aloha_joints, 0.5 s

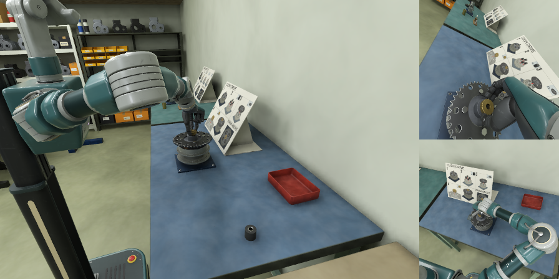R joints 115 41 -114 115 -89 40 -161, 493 0 147, 1 1 -100, 57 82 1, 35, tips 13 21 124, 24 71 125, 5 71 125, -11 43 56, -22 42 51. Torso joints 671. Base. Camera 309 -816 480, 28 87 -41, 95 -32 -3
[1.999, 0.719, -1.993, 2.004, -1.548, 0.690, -2.803, 0.37, 0.013, 0.021, 0.124, 0.024, 0.071, 0.125, 0.005, 0.071, 0.125, -0.011, 0.043, 0.056, -0.022, 0.042, 0.051, 0.671, 0.000, 0.000, 0.000]

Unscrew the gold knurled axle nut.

[2.000, 0.720, -1.994, 2.002, -1.545, 0.691, -2.806, 0.46, 0.015, 0.017, 0.124, 0.024, 0.076, 0.125, 0.006, 0.076, 0.125, -0.010, 0.041, 0.063, -0.021, 0.038, 0.058, 0.671, 0.000, 0.000, -0.001]
